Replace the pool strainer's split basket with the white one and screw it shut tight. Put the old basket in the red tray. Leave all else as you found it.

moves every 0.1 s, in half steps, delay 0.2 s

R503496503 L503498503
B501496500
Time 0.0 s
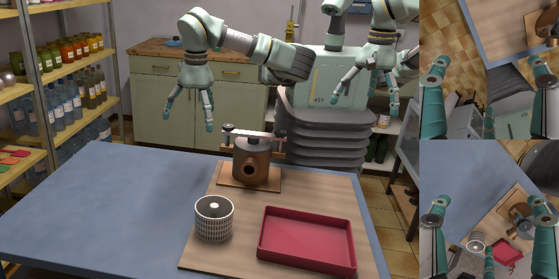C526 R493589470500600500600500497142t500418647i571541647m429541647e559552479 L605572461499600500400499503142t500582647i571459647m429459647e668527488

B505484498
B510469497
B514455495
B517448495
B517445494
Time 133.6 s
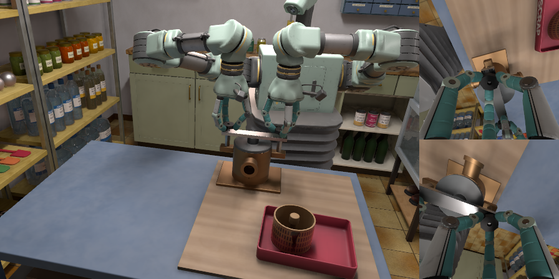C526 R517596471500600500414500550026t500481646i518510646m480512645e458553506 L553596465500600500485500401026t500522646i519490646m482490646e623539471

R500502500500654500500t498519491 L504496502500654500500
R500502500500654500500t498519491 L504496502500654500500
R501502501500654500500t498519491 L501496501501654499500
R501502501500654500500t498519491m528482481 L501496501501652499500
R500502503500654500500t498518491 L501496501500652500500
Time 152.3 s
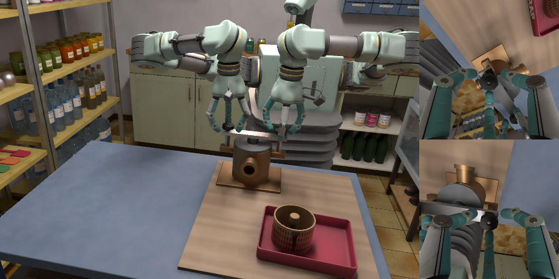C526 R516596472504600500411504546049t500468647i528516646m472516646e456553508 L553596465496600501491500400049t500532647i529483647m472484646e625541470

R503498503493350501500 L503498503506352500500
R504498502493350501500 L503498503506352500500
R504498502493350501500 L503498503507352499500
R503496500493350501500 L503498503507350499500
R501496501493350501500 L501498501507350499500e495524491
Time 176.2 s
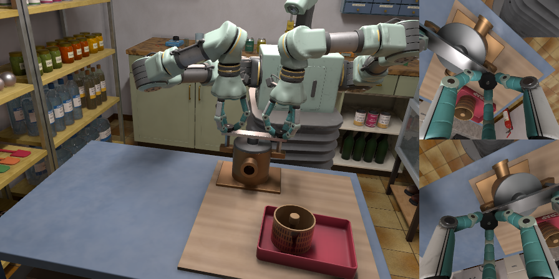C526 R516597472504600499544497410026t500479645i519510645m482511645e458569501 L553597464496600501557502582025t500520645i521490646m484489645e625535473

Rt500501499i497499499m502498499 L498498504t500499499i498502499m503500499
Rt500499500i501501500m499500500 L497498506500506500500t500501500i501500500m499499500
Rt500498500i501502500m498501500 Lt500502500i502500500m499498500
R503492503t500497500i502502500m497501500 L500490506t500502500i503499500m499497500
R503478503t500493500i505505500m493503500 L501472504t500507500i506497500m494494500
R500456503500498500500t500490501i509508501m491504501 L507446504500500500500t500512501i507495500m490492500
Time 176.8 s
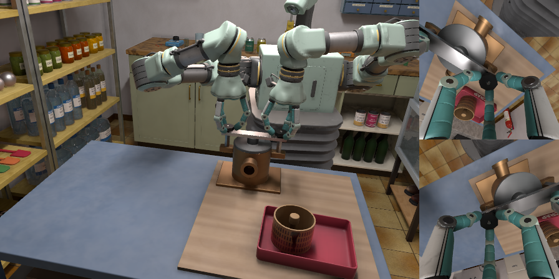C526 R516597472504600499543497410031t500476646i522510646m481513645e458569501 L553597465496600501559501581030t500523645i522488646m480490646e625535473

R496430504500496500500i507506501m492504501 L520420503499494499500t500509501m490494500
R483418505500488503500 L542406501499484499500m494498501
R466418505498478504500 L568404499499470496500m498500501
R449428507500466506500 L582416499499464493500i501499500
R440436507500460506500e480430563 L576436499499466493500
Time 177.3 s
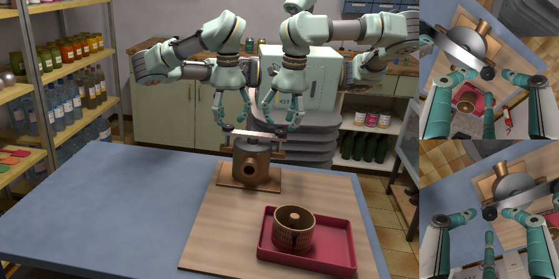C526 R515589472504600499545497411052t500466646i530517646m471517646e458562501 L555587465496600501557501582052t500534646i529484646m470482646e626529476

R440446507500460506500e481434565 L555456500499476496500
R448456506498468504500e486442558 L531476501500486497500t500501501
R462468503500476503500
R479480504
hold
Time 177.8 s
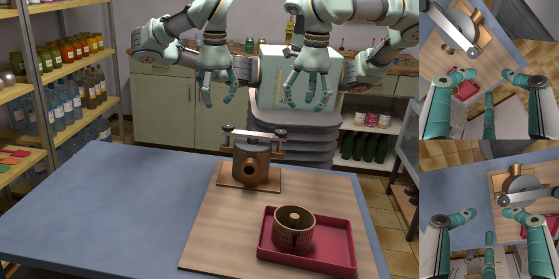C526 R504577473501600499565499424053t500466646i530517647m471518646e455549513 L567575464499600500541501591053t500534646i530483646m469482647e636521482

hold
hold
hold
hold
hold
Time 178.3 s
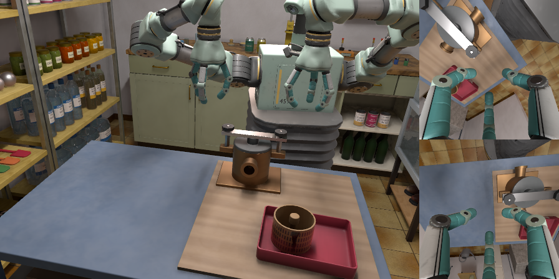C526 R501575473500600500569499428053t500466646i530517647m471518646e455546516 L568575464500600500540500592054t500535647i530483646m469482647e636521482

hold
hold
hold
hold
hold
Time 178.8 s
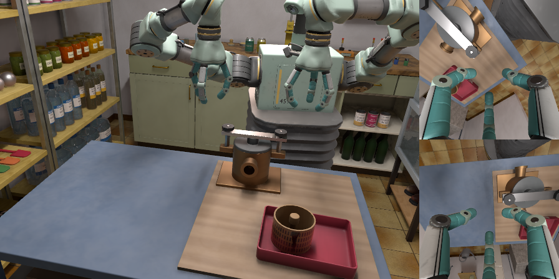C526 R501575473500600500569500428053t500466646i530517647m471518646e455546516 L568575464500600500540500592054t500535647i530483646m469482647e636521482

done
